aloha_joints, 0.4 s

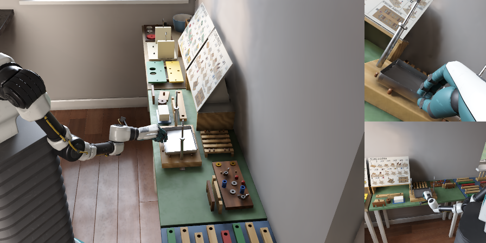R joints 17 0 46 -101 -42 121, 586 -296 53, 51 -40 -76, 52 -57 64, 0, tips 14 40 124, 22 55 126, 5 54 125, -10 43 56, -22 41 51. Torso joints 440. Base. Camera -619 -1181 1195, 69 45 -57, 56 -83 3
[0.304, -0.002, 0.797, -1.765, -0.736, 2.113, 0.00, 0.014, 0.040, 0.124, 0.022, 0.055, 0.126, 0.005, 0.054, 0.125, -0.010, 0.043, 0.056, -0.022, 0.041, 0.051, 0.440, 0.000, 0.000, 0.000]

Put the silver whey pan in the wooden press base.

[0.295, -0.005, 0.834, -1.743, -0.734, 2.076, 0.00, 0.011, 0.059, 0.116, 0.020, 0.041, 0.120, 0.005, 0.043, 0.119, -0.010, 0.043, 0.056, -0.022, 0.042, 0.051, 0.440, 0.000, 0.000, 0.000]
